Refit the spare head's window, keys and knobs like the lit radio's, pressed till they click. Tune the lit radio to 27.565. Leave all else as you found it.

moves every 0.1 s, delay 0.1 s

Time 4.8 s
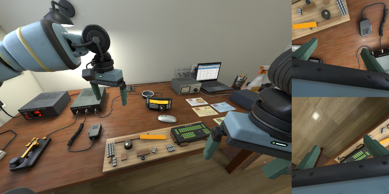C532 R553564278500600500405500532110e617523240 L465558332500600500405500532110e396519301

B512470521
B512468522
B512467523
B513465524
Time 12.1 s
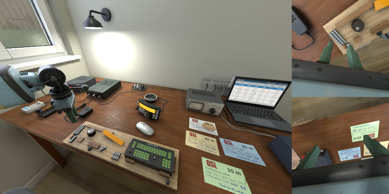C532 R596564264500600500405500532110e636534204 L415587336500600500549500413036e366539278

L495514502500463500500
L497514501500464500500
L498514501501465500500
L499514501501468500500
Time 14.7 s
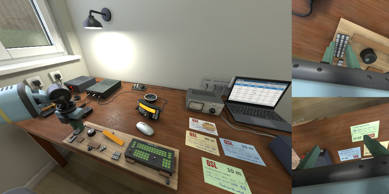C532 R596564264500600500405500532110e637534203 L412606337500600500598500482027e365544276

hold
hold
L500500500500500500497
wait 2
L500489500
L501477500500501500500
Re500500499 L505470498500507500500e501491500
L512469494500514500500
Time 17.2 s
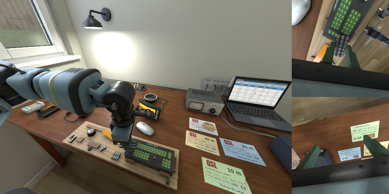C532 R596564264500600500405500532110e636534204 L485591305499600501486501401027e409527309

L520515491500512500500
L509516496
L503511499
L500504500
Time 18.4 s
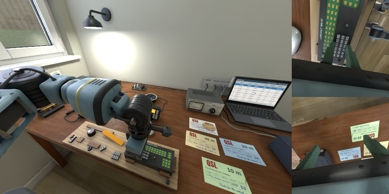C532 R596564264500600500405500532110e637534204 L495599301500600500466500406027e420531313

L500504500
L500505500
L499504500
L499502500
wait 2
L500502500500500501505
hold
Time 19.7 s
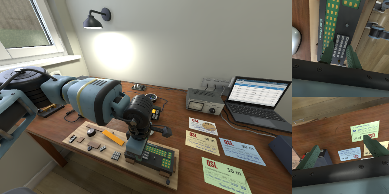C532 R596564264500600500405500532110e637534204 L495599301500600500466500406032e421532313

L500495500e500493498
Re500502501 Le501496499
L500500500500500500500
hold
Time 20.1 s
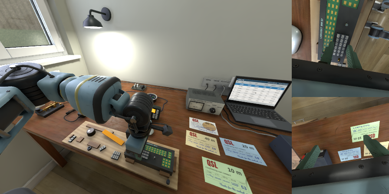C533 R596564263500600500405500532110e636534204 L495597301499600500466500406032e420529312

L500501499500500500475
L500500500
hold
hold
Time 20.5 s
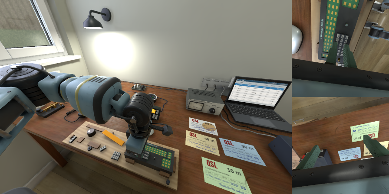C532 R596564264500600500405500532110e637535204 L495597301500600500466500406009e420530312

L500501500
L500503500
L500505499
L500506499
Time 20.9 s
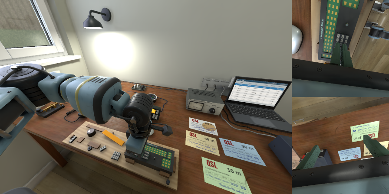C532 R596564264500600500405500532110e637535204 L495598301500600500466500406004e420530312

L500508500
L500511500500500500500
L500514500
L500516500
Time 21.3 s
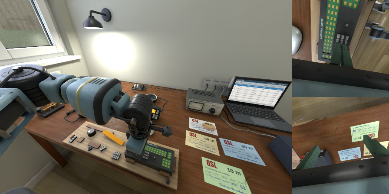C532 R596564264500600500405500532110e637535204 L496599302500600501466501406004e421530313

L500517500
L500518500
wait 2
L500512500
L500506500
L500501500
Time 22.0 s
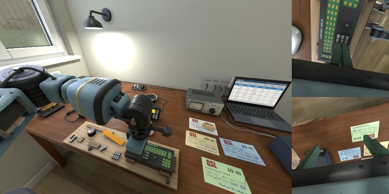C532 R596564264500600500405500532110e637535204 L495599302500600501466501406004e421531313

L500496499
L500495499
hold
hold
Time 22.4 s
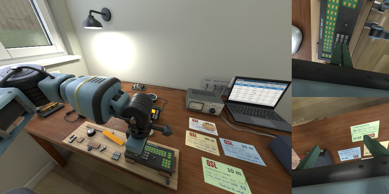C532 R596564264500600500405500532110e637535204 L495597301500600501466500406004e420530312

hold
L495492504500500500527
L488485508
L477487515501503501500
L466493521501506503500e469498491
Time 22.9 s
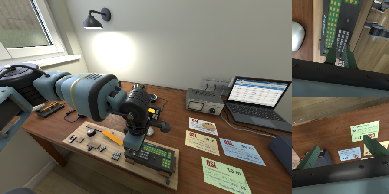C532 R596564264500600500405500532110e636535204 L493594303500600501466501406026e417529311

L459497526502507504500e463499488
L458500527502508503500e465503487
L459504526501508503500
L463507524501507503500
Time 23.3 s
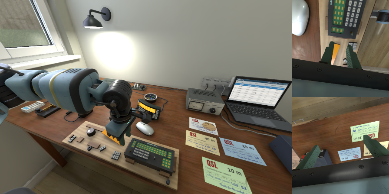C533 R596564264500600500405500532110e636534203 L477592313496600503456501410031e402529306

L474513516501505503500
L487516509
L495512503
hold
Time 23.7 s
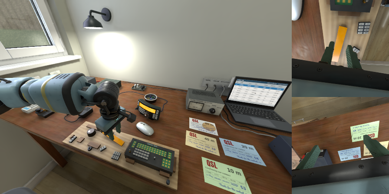C532 R596564264500600500405500532110e637535204 L465597320493600504450500414031e394533303

L500500500
hold
hold
hold
L500509501500501501500
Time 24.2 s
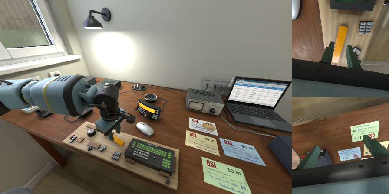C532 R596564264500600500405500532110e637535204 L465598321493600505450501413031e394534303

L499518502501501502500
L499519502
L499513501
L499507500
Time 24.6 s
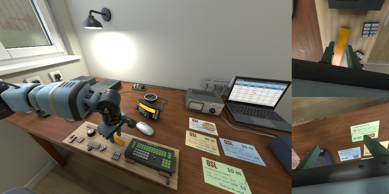C533 R596564264500600500405500532110e637535203 L464605321491599505449500414031e395536304

hold
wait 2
L500500500500500500497
hold
L500500500500500500497
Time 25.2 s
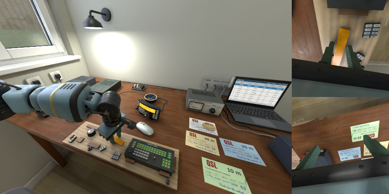C532 R596564264500600500405500532110e637535204 L464606321491599506449500414028e395537304

hold
L500500500500500500497
hold
L500500500500500500497
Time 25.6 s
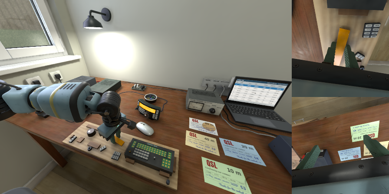C532 R596564264500600500405500532110e637535204 L464606321491599506449500414023e395537304

hold
L500500500500500500497
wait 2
Re500500500 L502488500e501491499
L506477498500499499500
L520475493499497499500
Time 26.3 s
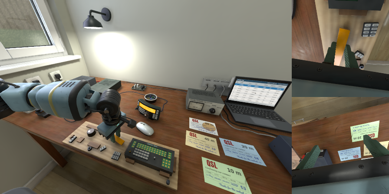C533 R596564264500600500405500532110e637535203 L465602321492599506449501414022e395536304

L534479487499495498500
L545487483499494498500e536488514
L550495481499494497500e543490514
L552500481499494497500
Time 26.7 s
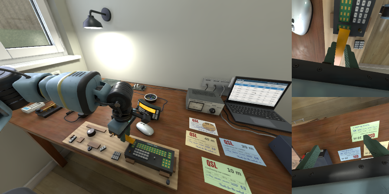C532 R596564264500600500405500532110e637534204 L480595315494600504456501410022e405530308

L551501481498494497500
L549501482498494497500
L543503484499495498500
L532506488499497498500
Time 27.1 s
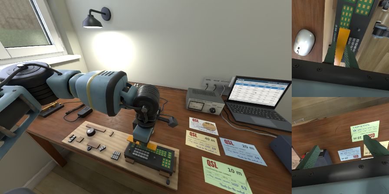C532 R596563263500600500405500532110e636534204 L502594307498600501464500407022e425529313

L520509493
L509506497500499499500
hold
L500500500
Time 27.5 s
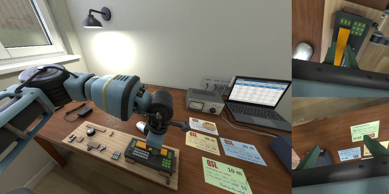C533 R596563263500600500405500532110e636534203 L510597304499600501467500406022e435531314

hold
hold
L499502501e501496499
L499504501500501500500e500499500
L500505501
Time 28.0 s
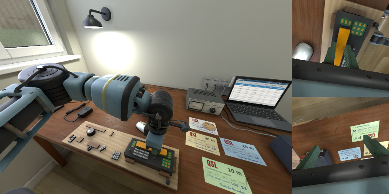C533 R596564264500600500405500532110e636534204 L509598305499600501467500406022e435530314

L500505501
L500503500
hold
L500501500
hold
L500501500500500500505
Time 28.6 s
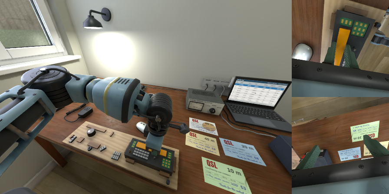C532 R596564264500600500405500532110e637534204 L509600305499600501466500406022e435532314

hold
hold
hold
L499500500
L497497501
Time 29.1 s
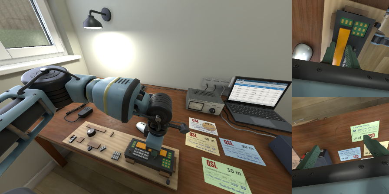C532 R596564264500600500405500532110e637534204 L509600305499600501466500406027e435532314

L494494502
L491495504500500499500
L489498504
L492500503
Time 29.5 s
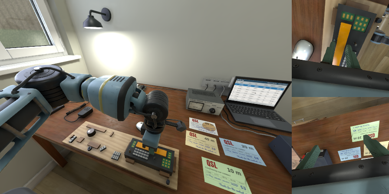C532 R596564264500600500405500532110e636534204 L506598306500600500466500406027e432531314

hold
hold
hold
L500500500500500500473
hold
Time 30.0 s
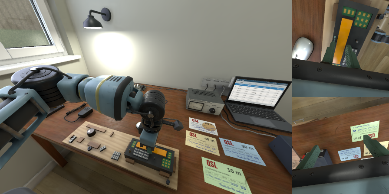C532 R596564264500600500405500532110e637534204 L505598307500600500466500406027e430531314

hold
hold
hold
L500502499
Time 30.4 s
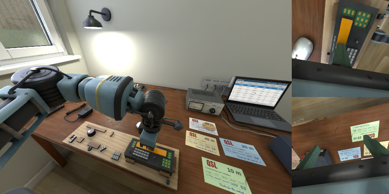C532 R596564264500600500405500532110e637534204 L505598307500600500466500406000e430531314

L500504499
L501506500
L501507500
L501510500
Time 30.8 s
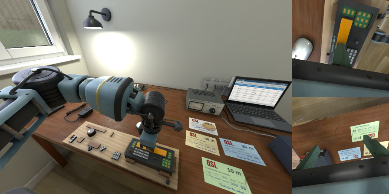C532 R596564264500600500405500532110e637535204 L505599307500600501466500406000e430532314

L500513500
L500516500
L500518500
hold
hold
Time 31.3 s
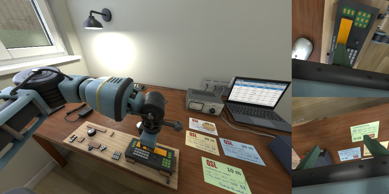C532 R596564264500600501405500532110e637535204 L505599307500600501466501406000e430532314

L500512500
L500506500
L501499500
L501494500
L500493500
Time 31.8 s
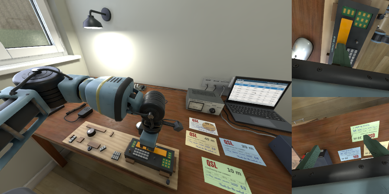C533 R596564264500600500405500532110e637534203 L505599306500600500466500406000e430532314

hold
hold
hold
L493492500500501500534e492493498
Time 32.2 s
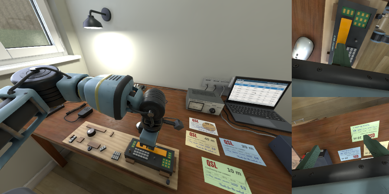C532 R596564264500600500405500532110e637534204 L505597306500600500466500406000e430531314

L484485501500503500500e483489496
L468487503500508500500e467493494
L454494504500513500500
L446498505500516500500
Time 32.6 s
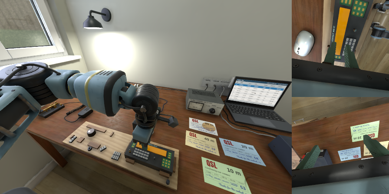C532 R596565264500600500405500532110e636535204 L498593307500600501460501408029e422529312

L444500505500517501500
L444501505500517501500
L445501504500517501500e448508474
L447503504500516500500e451507470
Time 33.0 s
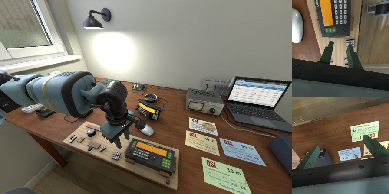C532 R596565264500600500405500532110e637535203 L474593309500600501439501421034e397533305

L452507504500515500500
L466514503500511501500
L481520502499507501500
L493514501
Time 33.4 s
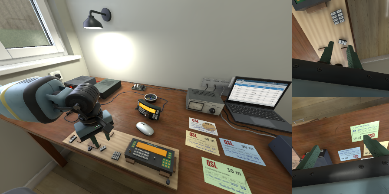C532 R596564264500600500405500532110e637535204 L455596311501600501424501435034e380537293

hold
hold
L501500500
hold
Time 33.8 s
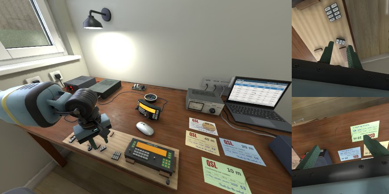C532 R596564264500600500405500532110e637535204 L453599311500600500422500438034e378539292

hold
L501500500
hold
hold
hold
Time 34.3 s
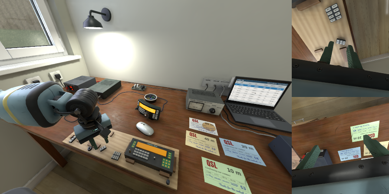C532 R596564264500600500405500532110e637535204 L453599311500600500422500437034e378539292

L499510500
L499518500501501500500
L499518500
L500514500
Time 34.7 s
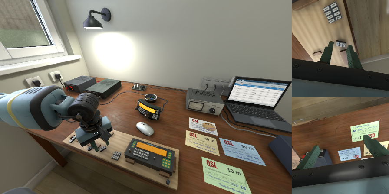C532 R596564264500600500405500532110e637535204 L453604311500600501421500438034e378540293

L500507500
L500502500
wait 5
L499500500
hold
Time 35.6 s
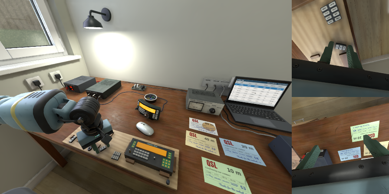C532 R596564264500600500405500532110e637535204 L453607311500600501421501438034e378542293

hold
hold
L500500500500500500497
hold
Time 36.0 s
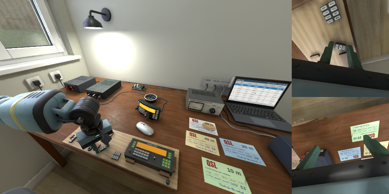C532 R596564264500600500405500532110e637535204 L452607311500600501421501438032e378542293

L500500500500500500497
hold
L500500500500500500497
hold
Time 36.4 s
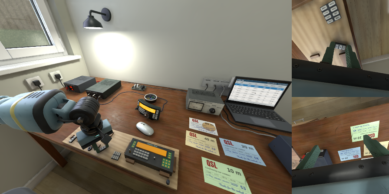C532 R596564264500600500405500532110e637535204 L452607311500600501421501438026e378542293

L500500500500500500497
hold
hold
L500500500500500500497
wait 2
L500488500
L502476500500499500500
L509468499500496500500e508485504
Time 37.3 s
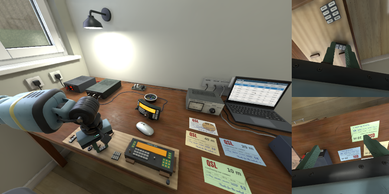C533 R596564264500600500405500532110e637535203 L452605311500600501421501438025e378541292

L519465497500493500500e517480511
L533476495500490500500e529481520
L545489493499489501500
L552496493499489500500
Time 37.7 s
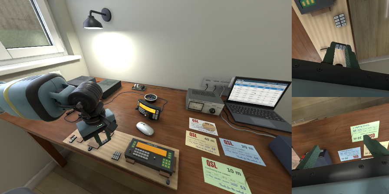C532 R596565264500600500405500532110e637535204 L461592310500600501428501431025e385534297

L552500492500489500500
L552501492500489500500e551490521
L552500493500489499500
L552500493500489499500
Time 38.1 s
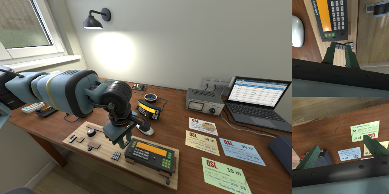C532 R596564264500600500405500532110e637534204 L483591306499600500441500420025e407529308

L551500492500489499500
L551500492501489500500e554494505
L551501492501489500500e553496502
L546505493500490499500e547499499
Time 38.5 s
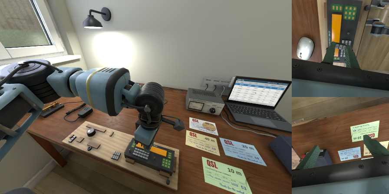C533 R596564264500600500405500532110e637534203 L506591303499600501455500411025e431527313

L539511494500492499500e538503498
L524516497500495499500e525508499
L511517499e511511501
L503511500
